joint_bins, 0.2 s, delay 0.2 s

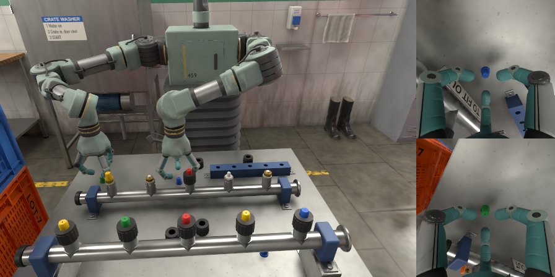R joints 74 65 -83 113 -132 103 96, 427 -354 35, 0 0 -100, -15 99 0, 36, tips 0 -26 133, 23 13 133, -23 12 133. L joints 95 -4 -110 84 -107 83 -112, 453 -100 35, 0 0 -100, -100 -9 0, 42, tips 0 29 132, 25 -15 132, -26 -14 132. Torso joints 323. Base. Camera 1141 -34 549, -87 4 -49, 5 100 -1

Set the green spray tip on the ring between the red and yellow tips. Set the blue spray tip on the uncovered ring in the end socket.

125 127 128 127 127 125 130 34 128 130 128 125 126 128 131 126 128 126 127 126 127 127 126 129 51 128 127 128 126 129 128 130 129 128 128 128 128 128
